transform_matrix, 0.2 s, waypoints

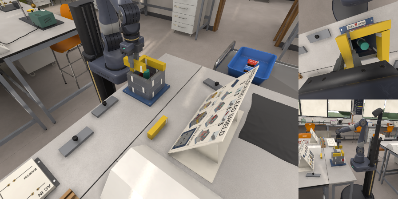R 348 -122 209, -1 -1 -100, -1 100 -1, 25. Base. Camera 820 -595 644, -44 54 -72, 79 61 -3
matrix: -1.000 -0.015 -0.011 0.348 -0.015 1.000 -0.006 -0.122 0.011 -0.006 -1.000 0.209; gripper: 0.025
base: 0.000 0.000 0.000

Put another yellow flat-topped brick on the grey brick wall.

matrix: -1.000 -0.003 -0.012 0.347 -0.003 1.000 -0.005 -0.121 0.012 -0.005 -1.000 0.203; gripper: 0.000
